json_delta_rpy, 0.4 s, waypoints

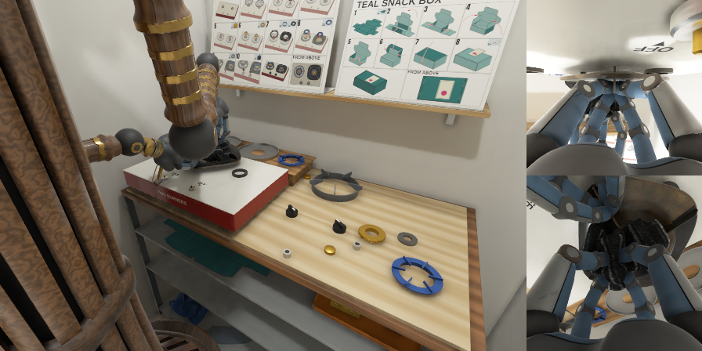R 584 -152 992, 4 5 -100, 98 -22 2, 19, tips 0 -21 175, 23 -6 176, 5 17 176, -18 2 175. L 525 -86 943, 79 -33 -52, -7 79 -61, 1, tips 0 12 174, 9 -1 179, -1 -9 178, -9 2 179. Base. Camera -374 -473 1362, 88 11 -47, 12 -99 -1

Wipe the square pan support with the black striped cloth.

{"right": {"position": {"x": 73.7, "y": 42.0, "z": 0.8}, "rotation": {"roll": -0.7, "pitch": -0.2, "yaw": -4.9}, "grip": 0.02, "thumb": {"thumb_x": 0.0, "thumb_y": 32.2, "thumb_z": -23.6}, "index": {"index_x": -47.2, "index_y": 6.0, "index_z": -39.1}, "middle": {"middle_x": -5.3, "middle_y": -44.4, "middle_z": -40.4}, "ring": {"ring_x": 43.0, "ring_y": -2.1, "ring_z": -38.7}}, "left": {"position": {"x": -0.8, "y": 1.5, "z": -4.2}, "rotation": {"roll": 0.3, "pitch": 0.5, "yaw": 0.1}, "grip": 0.00, "thumb": {"thumb_x": 0.0, "thumb_y": -27.1, "thumb_z": -22.0}, "index": {"index_x": -51.0, "index_y": 0.4, "index_z": -52.0}, "middle": {"middle_x": 1.5, "middle_y": 49.3, "middle_z": -50.6}, "ring": {"ring_x": 50.8, "ring_y": -1.5, "ring_z": -51.9}}, "base": {"forward": 0.0, "left": 0.1, "turn_left": 0.0}}
